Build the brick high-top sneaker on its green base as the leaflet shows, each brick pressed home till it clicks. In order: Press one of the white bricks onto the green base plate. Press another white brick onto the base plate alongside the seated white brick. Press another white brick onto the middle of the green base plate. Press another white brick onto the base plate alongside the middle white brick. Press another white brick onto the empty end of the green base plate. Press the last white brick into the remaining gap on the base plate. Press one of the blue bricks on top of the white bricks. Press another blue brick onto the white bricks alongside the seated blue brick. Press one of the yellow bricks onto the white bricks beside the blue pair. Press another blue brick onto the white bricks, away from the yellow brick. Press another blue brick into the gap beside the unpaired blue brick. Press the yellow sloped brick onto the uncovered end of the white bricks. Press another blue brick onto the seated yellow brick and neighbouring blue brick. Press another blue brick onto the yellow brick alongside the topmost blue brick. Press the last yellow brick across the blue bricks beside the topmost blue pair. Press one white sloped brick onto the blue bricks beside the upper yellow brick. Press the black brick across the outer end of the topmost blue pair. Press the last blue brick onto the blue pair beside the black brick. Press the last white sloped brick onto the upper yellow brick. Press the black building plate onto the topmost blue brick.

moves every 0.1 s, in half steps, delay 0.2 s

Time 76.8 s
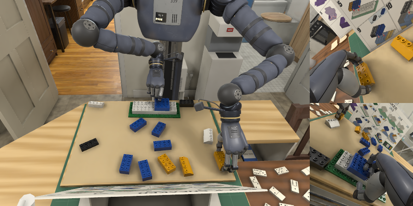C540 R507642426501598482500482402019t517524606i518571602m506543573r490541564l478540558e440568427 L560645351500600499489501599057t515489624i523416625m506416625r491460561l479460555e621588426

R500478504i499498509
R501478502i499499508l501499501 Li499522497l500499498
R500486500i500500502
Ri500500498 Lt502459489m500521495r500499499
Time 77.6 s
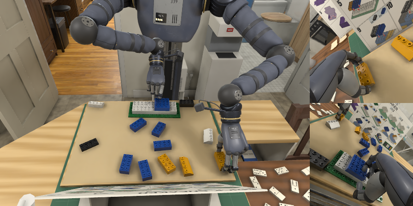C540 R507638427501599485500485401018t517523606i517570609m506543574r490541566l479539559e439565426 L560645351500600499489501599057t514489624i524417625m506417625r490458556l478458551e621588426

R473482460500498500500 L481460533
R459488438498492501500 L466458559
R449494421498480501500 L454466585
R448498419499470498500e407454544 L445476598503500501500
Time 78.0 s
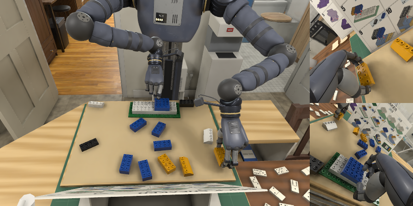C540 R504636422500599485501485401020t516523606i517571607m506543574r490541566l479539559e435561427 L558640354500600499489501599057t514489624i524417625m506417625r490457556l478458551e622587426

R459498438499468498500e398508559 L452486586
R479500462499472498500e401588576 L465492564503502501500
R478504469499474498500e410626594 L470496554
R470506467497476499500e432584580 L472496553501502502500
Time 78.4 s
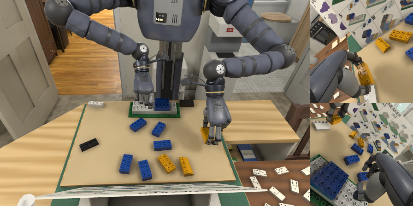C540 R495635407503599485519485403020t516523606i517571607m506543574r490541566l479539559e416554436 L548634372499600500489500599057t514489624i524417625m506417625r490457556l478458551e622588427

R469506461494466499500e453512550 L461496569502502503500
R471508457496452498500e467468527 L451498592502504503500
R471510457496448498500 L443498606501506506500t504459489
R475510464498452497500e489456502 L440498608501508506500e459536495
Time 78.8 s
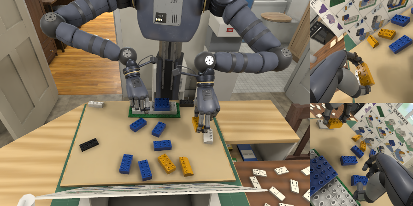C540 R490636400507599485539483409020t516523606i517571607m506543574r490541566l479539559e402569450 L541633385498600500491500600057t514489624i524417625m506417625r490457556l478458551e619591427

R482512476498464497500e502466492 L443502599503508508500
R489516483498476497500e507478489 L451506584503508508500
R497514492499488498500 L464514560503506505500
L475518536502504503500
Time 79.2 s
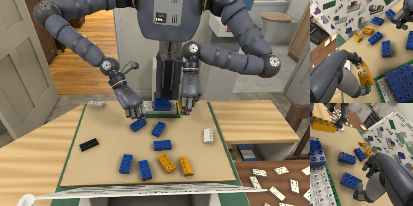C540 R484638392513598486566481428020t516523606i517571607m506543574r490541566l479539559e399560451 L529633407493600501496499600057t514489624i524417625m506417625r490457556l478458551e611599426

R500502500 L487514517
L494506506
hold
hold
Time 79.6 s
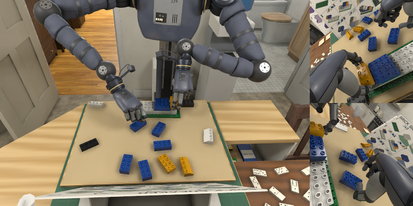C540 R484640391515598486570480432020t516523606i517571607m506543575r490541566l479539559e400559450 L523636416490599502499497600057t514489624i524417625m506417625r490457556l478458551e606604428

R500508500 L500508500502502499500
R499518503 L499516503t505459489
R499526503 L494514506
R500530500e500536507 L489506509498500497500
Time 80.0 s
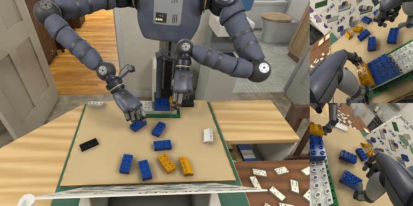C540 R484640391514598486570480431020t516523606i517571607m506543574r490541566l479539559e400559450 L523637416491600503500497600057t514489624i524417625m506417625r490457556l478458551e606604428

R500524500e500532507 L489508509495500489500
R498518501e500520504 L492510503493500481500
Re499508503 L497518499495500484500
R500504500 L501526497
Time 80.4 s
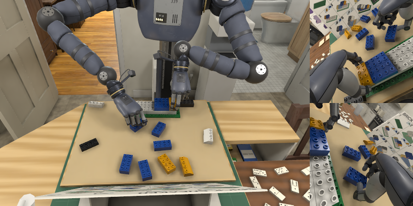C540 R484646391514598486570480431020t516523606i517571607m506543575r490541566l479539559e400565451 L522638417494600501500499600057t514489624i524417625m506417625r490457556l478458551e602606428

L503530498
L503532498
L503532498
hold
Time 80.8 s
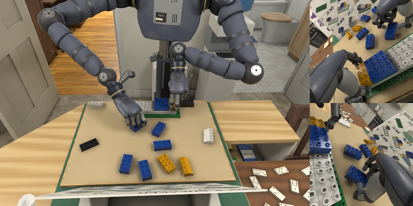C540 R484647392514598486570480431020t516523606i517571607m506543574r490541566l479539559e400567451 L522639417500600498499502600057t514489624i524417625m506417625r490457556l478458551e599607427

L502518499
L502506499
L502504499
hold
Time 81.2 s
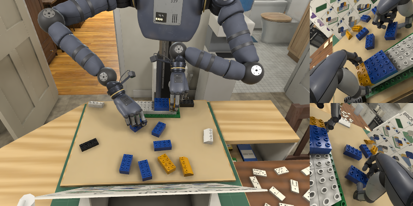C540 R484647392515598486570480431020t516523606i517571607m506543574r490541566l479539559e400567451 L522640417500600498499502600057t514490624i524418625m506418624r490457556l478458551e600607427

hold
hold
Rt501504500i501496500 L502504499t502467494i499515498m499515497
Ri501495500 L502502499t501489499i500505499m500505499
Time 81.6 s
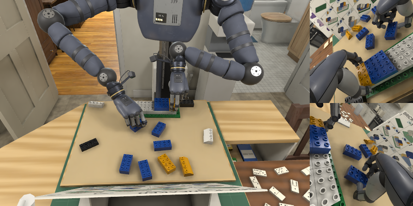C540 R484647391515598486570480431020t516523606i517571607m506543574r490541566l479539559e400567451 L522639417501600498500502600057t515490624i524418625m506418625r490457556l478458551e599607427

Rt501504500 L502500499t500501500i500499500m500499500
Ri500495500 Lt500502500i500498500m500498500
Rt500502500i500495500 L500498500t500503500i500497500m500497500
Rt500499500i500498500 L500496500t500503500i500496500m500496500
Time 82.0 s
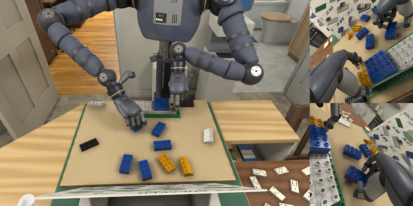C540 R484647391515598486570480431014t517526606i518567607m506543574r490541566l479539559e400567451 L522639417501600499500501600060t515492624i524417625m507417625r490457556l478458551e599607427

Rt500504498i501495497m500500497r500500498l500501498 L501482497t500507499i500493500m500492500r500502504l501502502
R500500500t501509496i502492495r500500497l500500497 L501470490t500504500i500496500m500495500r500501503l500501503
R499486503500502500500t501510496i502491495m500500497 L501462464500498500500t500501500m500498500r500502507l501502506e501476478
R501472506501506502500t501511496i502488495m500500497r500500497l501500497 L507464435500496500500r500501504l500500504e508466474
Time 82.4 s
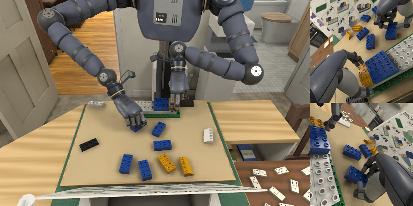C540 R484647391514598486570480431014t517526606i517565608m506543574r490541565l479539559e400566451 L522638417501600499500501600069t515496624i524412625m507412625r490457556l478459552e599607426

R506464517504520502500m500500497r500500497 L509472405500492500500t500498500l500500502e516464476
R510464531507534503500m500500497l501501498 L510484388501492502500r500500502l500500502e516466481
R511468545507548503500m500500497r500500497l500500498 L512492379501492502500e514468482
R513474551508556505500 L511498378500492500500r500500502e506472482
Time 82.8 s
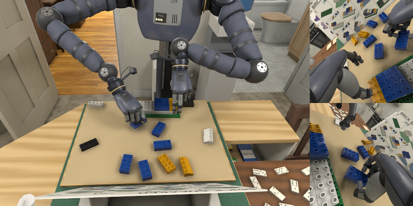C540 R484642393513598487565482427013t517526607i518566608m506543569r490540562l479539555e399566453 L523631404501600499496501600073t515498624i524410625m507410625r490459562l478460557e600601422

R514480553509560504500m500500497r500501497l500500498 L511502378498490501500r500500502l500500501e497476483
R515484552510560501500 L511504378498490501500
R515492547509554499500m500500497l500501499 L513510377498492501500r500501501
R515498540507546500500m500501498r499501498l500501499 L511514380498492501500l501501501
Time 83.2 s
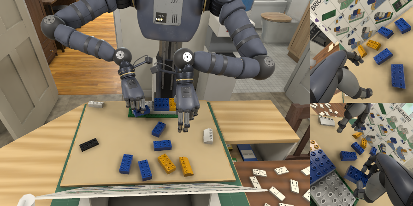C540 R487636403506599489533488406013t517526607i518565608m506543566r490540559l479539553e400575456 L525630378501600500490500600072t515497624i524410625m507410625r490459565l478460559e601594418

R513510529506532501500 L510520395498492501500
R513518518504518502500 L507526416498494501500
R507514507m500501499r500501499l500501499 L504530446498496501500e480498491
R504506502 L500530474
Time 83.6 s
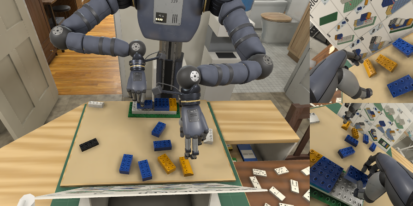C540 R489635411503600492500492400013t517526607i518565608m506544563r490542556l478541551e407583451 L528633353500600501484499599072t515497624i524410625m507410625r490460566l479461560e596592414

L500522493
hold
hold
hold
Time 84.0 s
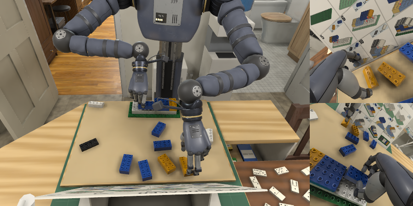C540 R490637412502600493497493400014t517526607i518565608m506545562r490543556l478542551e409585450 L528638345500600501482499598072t515497624i524410625m507410625r490460566l479461560e593592413

R501508502502500496500
R504514502506500494500
R506512506
R511506510e506496491
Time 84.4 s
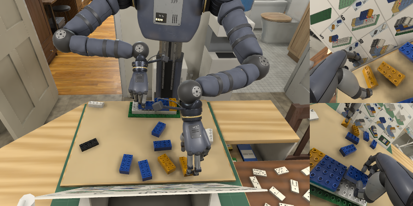C540 R491638412503600494497494400014t517526607i518565608m506545562r490543556l478542550e409585451 L528638346500600500482500598072t515497624i524410625m507410625r490460566l479461560e593592413

R511506510494500501500e514454461
R511508507487498501500e533394423
R502510503484498505500e563356404
R496518500491500505500e569378425
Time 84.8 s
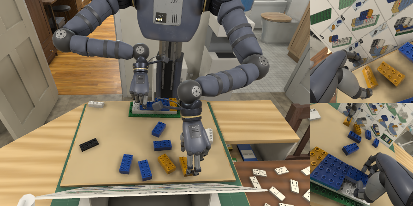C540 R492640414505600494496494400014t517526607i518565607m506545562r490543556l478542550e410582448 L528638346500600500482500598072t515497624i524410625m507410625r490460566l479461560e593592413

R493526497498502504500e555432456
R495532496e544466473
R495534496e542476476
R495534496e534488483
